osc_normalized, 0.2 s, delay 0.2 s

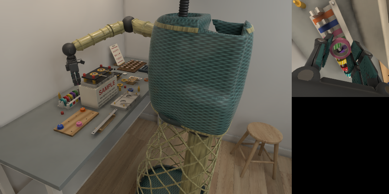R 773 -1 987, -3 -5 -100, -79 61 -1, 42. Base. Camera -202 945 1575, 36 -79 -49, -91 -42 2

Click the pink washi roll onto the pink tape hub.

[-0.104, 0.262, 0.027, 0.002, 0.009, -0.016, 0.45, 0.000, 0.000, 0.000]
